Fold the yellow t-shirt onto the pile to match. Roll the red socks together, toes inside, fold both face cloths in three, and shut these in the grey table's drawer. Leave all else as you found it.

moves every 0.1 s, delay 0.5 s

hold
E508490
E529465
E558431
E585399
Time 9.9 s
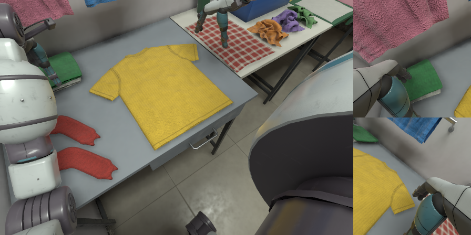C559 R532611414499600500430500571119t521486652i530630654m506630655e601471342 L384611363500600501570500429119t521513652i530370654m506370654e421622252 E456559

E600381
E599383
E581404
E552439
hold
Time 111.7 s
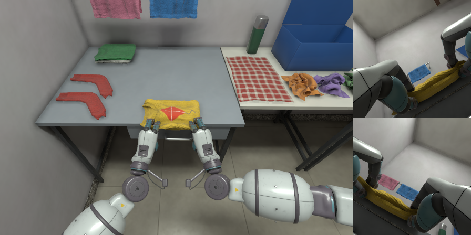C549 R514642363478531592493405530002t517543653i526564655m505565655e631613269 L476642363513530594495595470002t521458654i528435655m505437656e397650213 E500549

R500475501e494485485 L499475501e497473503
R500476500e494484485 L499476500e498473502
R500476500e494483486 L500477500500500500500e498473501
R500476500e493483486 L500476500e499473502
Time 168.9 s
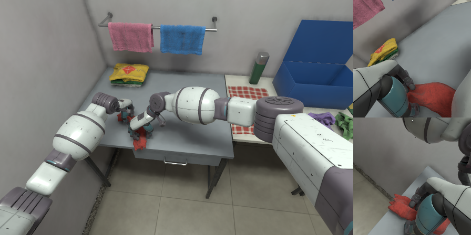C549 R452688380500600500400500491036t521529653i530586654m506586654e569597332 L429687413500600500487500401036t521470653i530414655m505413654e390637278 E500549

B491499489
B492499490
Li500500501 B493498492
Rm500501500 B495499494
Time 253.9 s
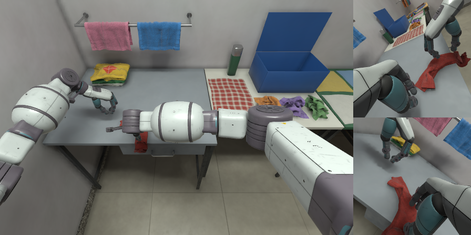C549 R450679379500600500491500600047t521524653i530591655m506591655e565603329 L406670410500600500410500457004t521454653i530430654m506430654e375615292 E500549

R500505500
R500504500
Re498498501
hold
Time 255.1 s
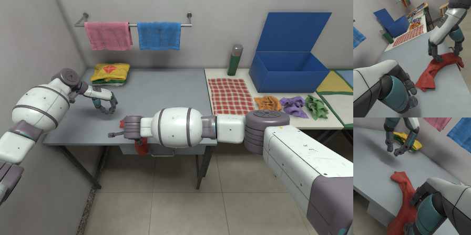C549 R450686378500600500491500600047t521524653i530591655m506591655e564606327 L406670410500600500410500457004t521454653i530430654m506430654e375615292 E500549

hold
hold
hold
hold
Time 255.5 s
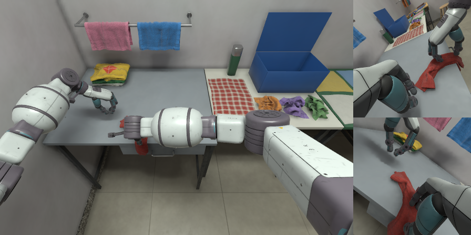C549 R450686378500600500491500600047t521524653i530591655m506591655e564606327 L406670410500600500410500457004t521454653i530430654m506430654e375615292 E500549

hold
hold
hold
R500502501498500500500
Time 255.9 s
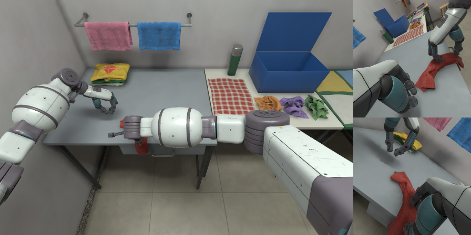C549 R450686378500600500491500600047t521524653i530591655m506591655e564606327 L406670410500600500410500457004t521454653i530430654m506430654e375615292 E500549

R500503501496500499500
R500504502494501499500
R500503502494500499500
R500502503495500500500
R500501504496500500500
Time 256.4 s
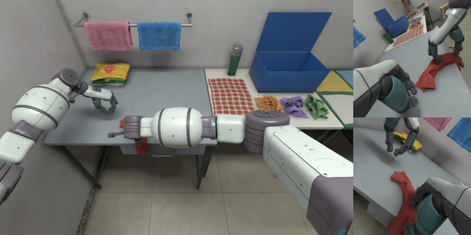C549 R450686378500600499491501600047t521524653i530591655m506591655e564606327 L406670410500600500410500457004t521454653i530430654m506430654e375615292 E500549

R500502506
R501502510
R501502513i500502500
R501501514
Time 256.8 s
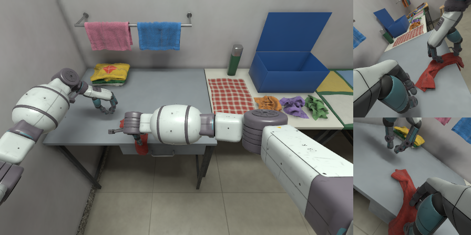C549 R450687378501600492491508599046t521524653i530591655m506591654e563606328 L406670410500600500410500457004t521454653i530430654m506430654e375615292 E500549

R500501514i500503500e495496504
R500502514i500503501e495495504
R500502512i500503501
R500501509i500503501m500502501
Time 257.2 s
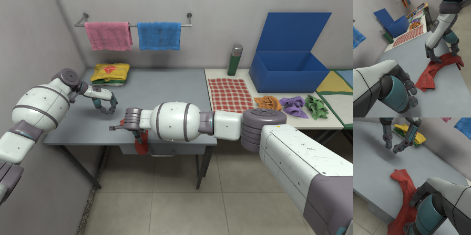C549 R450687381501599490491511599045t521524653i530589654m506590654e562606328 L406670410500600500410500457004t521454653i530430654m506430654e375615292 E500549

R501498505
R501494501i500503500
R501488499503500500500i500503500
R500483496506500500500i500501500
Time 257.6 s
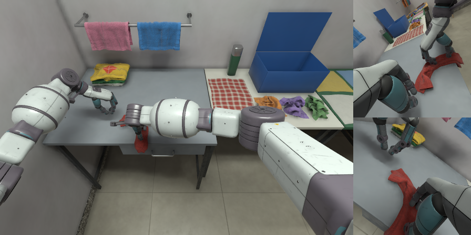C549 R450687386501599489491511599045t521524653i530590654m506590654e560604329 L406670410500600500410500457004t521454653i530430654m506430654e375615292 E500549

R500483490510500501500i500498500m500499499
R500486483513500501500
R500491475516500501500e513506496
R499494469517500501500e510509494
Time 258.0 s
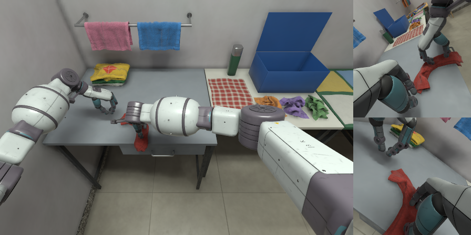C549 R450685388501600491491509599048t521524653i530593655m506592655e560603330 L406670410500600500410500457004t521454653i530430654m506430654e375615292 E500549

R499499463518500501500e508513491
R500502461518500501500e505517488
R500505463517500501500e501518488
R500506468516500501500e498518489
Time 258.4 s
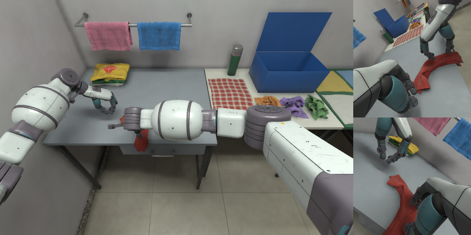C549 R450679384499600505491495600047t521524653i530592655m506591654e564603329 L406670410500600500410500457004t521454653i530430654m506430654e375615292 E500549

R499504480511500500500
hold
hold
hold
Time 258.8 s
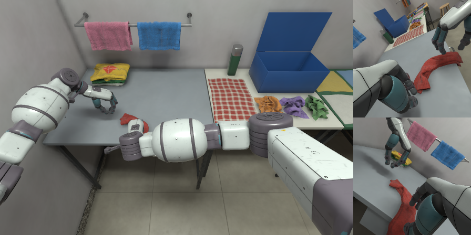C549 R450678371497596529492471595046t521524653i530591655m506591654e568608326 L406669410500600500410500457004t521454653i530430654m506430654e375615292 E500549

hold
hold
R500503496505501501500t500498500i500502500m500502500
R500506491510501501500t500495500i500505500m500506500
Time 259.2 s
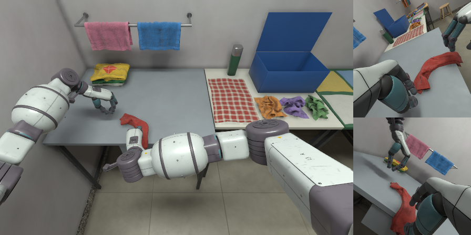C549 R450679364497591541492459591046t521524653i530591655m506591654e567613323 L406669410500600500410500457004t521454653i530430654m506430654e375615292 E500549

R500512488514501501500t500491500i500509500m500509500
R500513491517501501500t500489500i500510500m500510500e489514491
R500516493518500501500t500490500i500509500m500509500
R499517494518500501500
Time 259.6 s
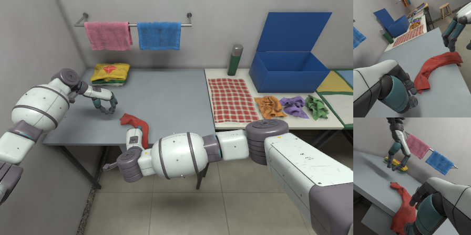C549 R450679365497591541492459591046t521524653i530591655m506591654e567613323 L406669410500600500410500457004t521454653i530430654m506430654e375615292 E500549

R500519495517500501500e489523482
R500518497518500501500e491528477
R500518500518500501500e493530473
R501517502518500501500e491529472
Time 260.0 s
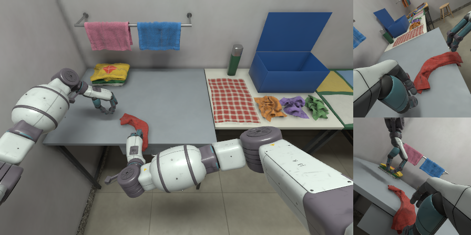C549 R450683362496581558495442581066t521515653i530601655m506601654e564618320 L406669410500600500410500457004t521454653i530430654m506430654e375615292 E500549

R501515504518499501500e490526473
R501514505517499501500e488522475
R500513507516499501500e484517481
R500508509515500501500
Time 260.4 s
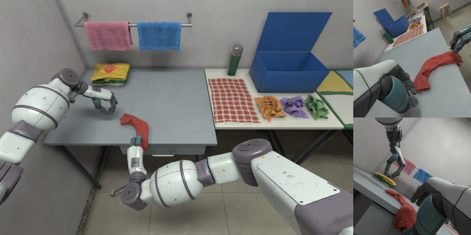C549 R450690361495562578496422562074t521511653i530605655m506605654e559629310 L406670410500600500410500457004t521454653i530430654m506430654e375615292 E500549

R500504510514500501500e482509488
R501503510513500501500e485510486
R501503508511500501500e486509488
R501502506508500501500
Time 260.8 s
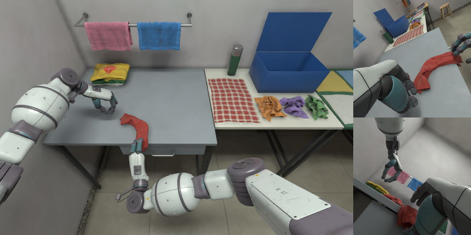C549 R450694363494545589497411545074t521511653i530605655m506605654e555637303 L406670410500600500410500457004t521454653i530430654m506430654e375615292 E500549

R500500504
R499500503502500500500
hold
hold
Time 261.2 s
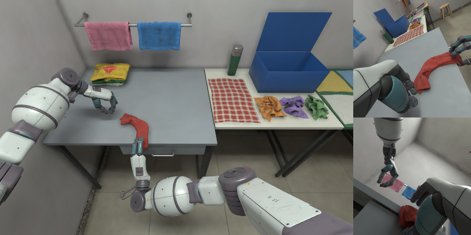C549 R450695368493526596498404526074t521511653i530605655m506605654e549641297 L406669410500600500410500457004t521454653i530430654m506430654e375615292 E500549

hold
hold
hold
R500503499497500500500
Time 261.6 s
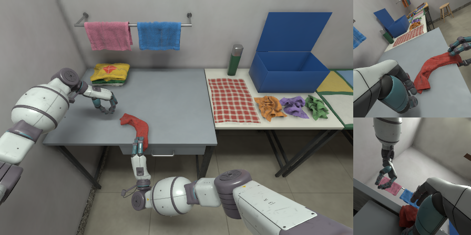C549 R450695369493520598499402520074t521510653i530605655m506605654e545642295 L406669410500600500410500457004t521454653i530430654m506430654e375615292 E500549

R500505498494500500500
R501507498491500499500
R501508499490500499500
R500507499491500500500
R500505499492500500500
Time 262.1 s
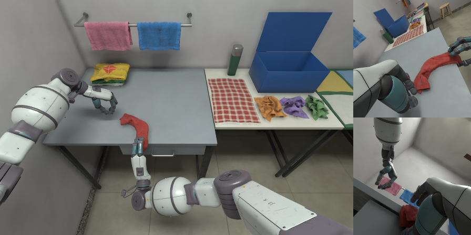C549 R450696369493522597498402522074t521510653i530605655m506605654e545642295 L406669410500600500410500457004t521454653i530430654m506430654e375615292 E500549

R500503500493500500500
R500500502494500499500
R500499505494500500500
R501498507494500499500
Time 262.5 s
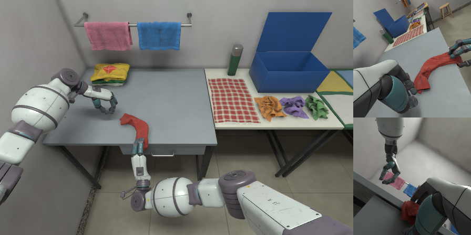C549 R450699368494534594498406534074t521510653i530605655m506605654e549642295 L406669410500600500410500457004t521454653i530430654m506430654e375615292 E500549

R501498508493500499500
R501497508493500500500
R500497507493500500500e507493508
R500497505494500500500
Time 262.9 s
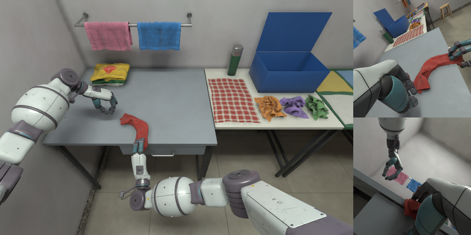C549 R450700368494541591497409541075t521510653i530605655m506606654e551642296 L406669410500600500410500457004t521454653i530430654m506430654e375615292 E500549

R499495503m500499501
R500493501
R500490499504500500500
R500489498508500500500
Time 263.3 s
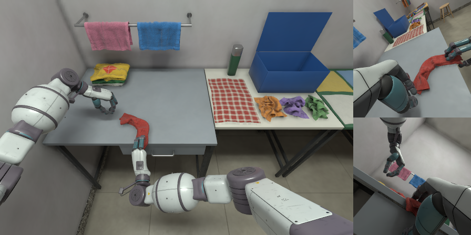C549 R451699371494549587497413549075t521510653i530606655m506606654e555641298 L406669410500600500410500457004t521454653i530430654m506430654e375615292 E500549

R499492495513500501500m500500499
R500495493516500501500
R499499492517499501500
R499500493515499501500
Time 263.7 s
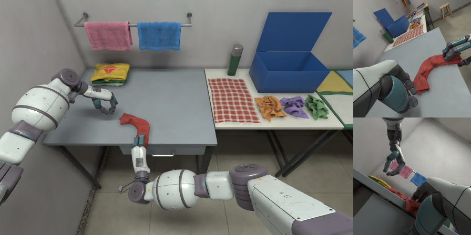C549 R451697372494553585497415553075t521510653i530605655m506605655e556639300 L406670410500600500410500457004t521454653i530430654m506430654e375615292 E500549

R499500496512500501500
R500501498509501501500
R500501499505500500500
R500501499e496499502
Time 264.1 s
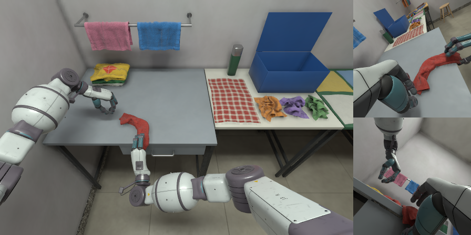C549 R451693370493534594497406534074t521510653i530605655m506605654e552641298 L406670410500600500410500457004t521454653i530430654m506430654e375615292 E500549

R500500500500500500500
hold
hold
hold
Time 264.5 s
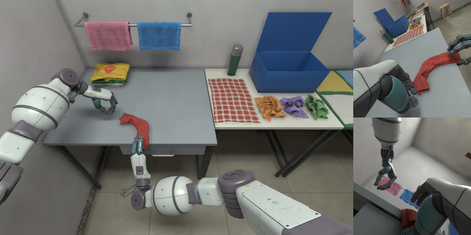C549 R450693369493521597499402521074t521510653i530605655m506605654e547642296 L406669410500600500410500457004t521454653i530430654m506430654e375615292 E500549

hold
hold
hold
R501500500500502500500t500501500
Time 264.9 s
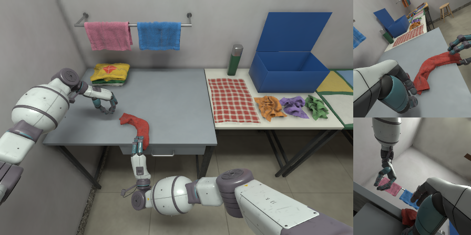C549 R450693369493521598499402521074t521510653i530605655m506605654e546642296 L406670410500600500410500457004t521454653i530430654m506430654e375615292 E500549

R502499500500504500500t500505500i500497500m500496500e499505492
R502499499i500496500m500495500e501507490
R502499498t500505500i500496500e504506491
R502499499t500504500i500495500m500495500e504503496
R502499499t500504500i500495500m500495500
Rt500504500i500495500
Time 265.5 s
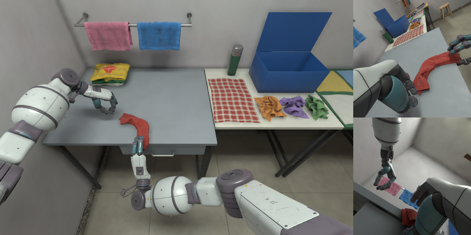C549 R451693369495521598499402521073t521511653i530605655m506604654e546643295 L406670410500600500410500457004t521454653i530430654m506430654e375615292 E500549

R501499499t500504500i500495500m500495500
R500499499t500504500i500495500m500496500
R500499498t500504500i500494500m500496500
R500499498t500504500i500494500m500496500
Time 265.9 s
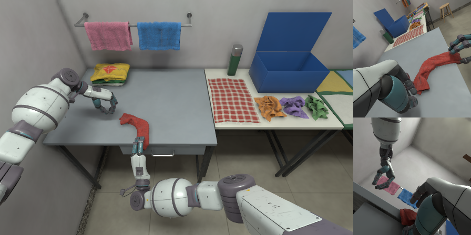C549 R451693369496521598499402521063t521516653i530600655m506599654e547644293 L406669410500600500410500457004t521454653i530430654m506430654e375615292 E500549

R500499498t500504500i500494500m500496500
R500499498t500504500i500494500m500496500
R500499498t500504500i500494500m500496500
R500499498t500504500i500494500m500496500
